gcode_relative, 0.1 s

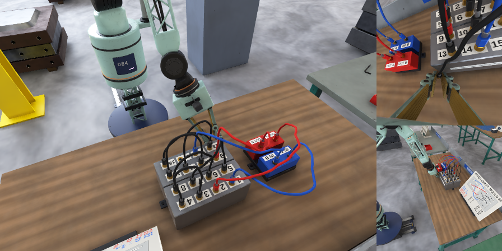R 914 175 49, 44 26 -86, -17 -91 -37, 16. Base. Camera 1355 -116 721, -63 26 -73, 41 91 -3

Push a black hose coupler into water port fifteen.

G91 G1 X-1.9 Y0.7 Z6.0 A0.0 B0.0 C0.0 S0.0
